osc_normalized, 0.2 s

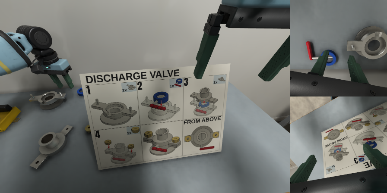R 407 -144 314, 0 0 -100, 0 100 0, 110. L 622 404 94, 1 -1 -100, 3 100 -1, 45. Base. Camera 220 5 421, 73 4 -69, 6 -100 0

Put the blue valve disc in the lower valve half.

[0.000, 0.000, 0.000, 0.000, 0.000, 0.000, -1.00, 0.073, -0.239, -0.043, 0.001, 0.004, 0.155, 0.18, 0.000, 0.000, 0.000]
